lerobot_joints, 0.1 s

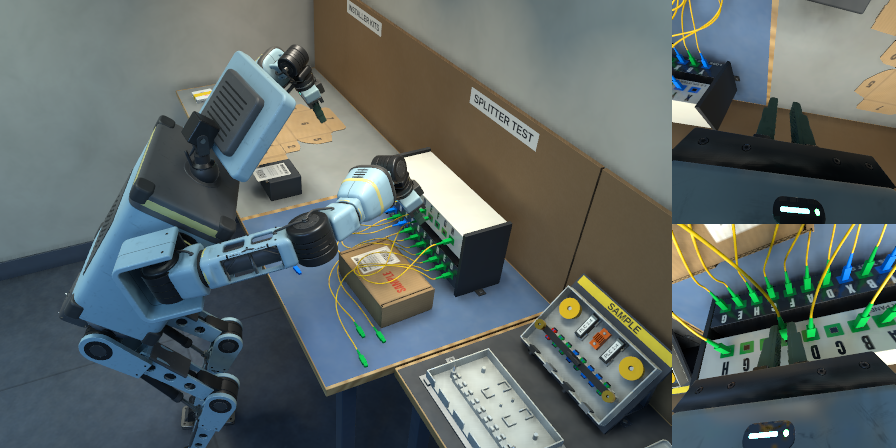R joints 140 5 -97 61 -91 69 -141, 697 24 167, 46 17 -87, -34 94 1, 11. L joints 155 75 -81 114 -85 109 -125, 448 417 275, 37 11 -92, -29 96 0, 19. Torso joints 301. Base. Camera 391 -1278 1149, 5 79 -61, 100 -6 0
{"right_j1.pos": 139.9, "right_j2.pos": 4.5, "right_j3.pos": -97.3, "right_j4.pos": 60.7, "right_j5.pos": -90.9, "right_j6.pos": 68.8, "right_j7.pos": -141.1, "right_grip.pos": 10, "left_j1.pos": 154.5, "left_j2.pos": 75.0, "left_j3.pos": -80.9, "left_j4.pos": 114.5, "left_j5.pos": -85.4, "left_j6.pos": 109.0, "left_j7.pos": -124.8, "left_grip.pos": 17, "t1.pos": 301.5, "forward.pos": 0.0, "left.pos": 0.0, "turn_left.pos": 0.0}

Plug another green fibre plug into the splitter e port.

{"right_j1.pos": 139.5, "right_j2.pos": 3.7, "right_j3.pos": -97.1, "right_j4.pos": 58.7, "right_j5.pos": -90.9, "right_j6.pos": 68.3, "right_j7.pos": -142.1, "right_grip.pos": 0, "left_j1.pos": 154.6, "left_j2.pos": 75.0, "left_j3.pos": -80.9, "left_j4.pos": 114.5, "left_j5.pos": -85.4, "left_j6.pos": 109.0, "left_j7.pos": -124.8, "left_grip.pos": 17, "t1.pos": 301.5, "forward.pos": 0.0, "left.pos": 0.0, "turn_left.pos": 0.0}
